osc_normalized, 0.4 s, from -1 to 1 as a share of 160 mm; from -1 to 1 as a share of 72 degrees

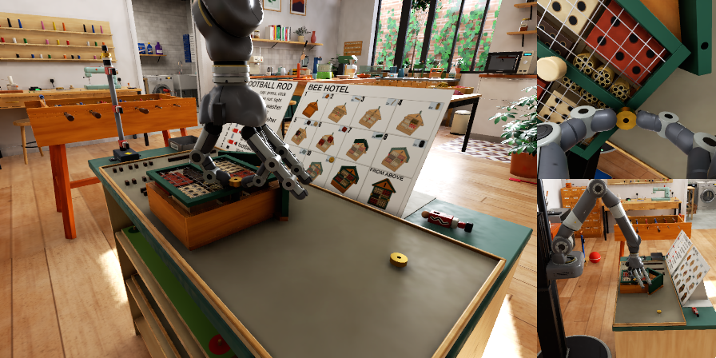R 496 53 109, 1 0 -100, 51 -86 0, 20, tips 0 -23 158, 30 124 158, 0 20 161, -30 122 160. Camera 186 -328 309, 67 65 -36, 69 -72 0

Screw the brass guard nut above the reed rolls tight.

[-0.007, -0.002, -0.004, -0.001, 0.001, -0.670, 0.95, 0.000, 0.052, -0.028, 0.000, -0.056, 0.046, 0.000, -0.084, -0.049, 0.000, -0.068, 0.054]
